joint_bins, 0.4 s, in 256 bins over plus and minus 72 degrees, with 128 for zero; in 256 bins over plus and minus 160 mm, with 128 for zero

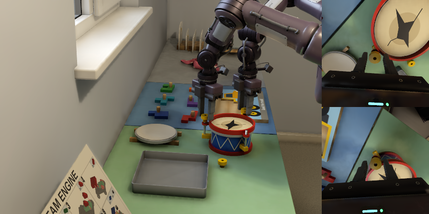R joints 108 42 -120 122 -67 2 -62, 383 -159 116, 0 1 -100, -76 65 1, 39. L joints 109 -5 -127 79 -55 26 56, 495 -44 116, 0 0 -100, -86 50 0, 39. Torso joints 686. Base. Camera 56 1448 745, 35 -86 -36, -92 -38 1

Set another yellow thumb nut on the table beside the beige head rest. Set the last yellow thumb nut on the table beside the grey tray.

123 130 133 128 124 126 205 91 130 127 126 129 131 129 49 90 128 128 128 128
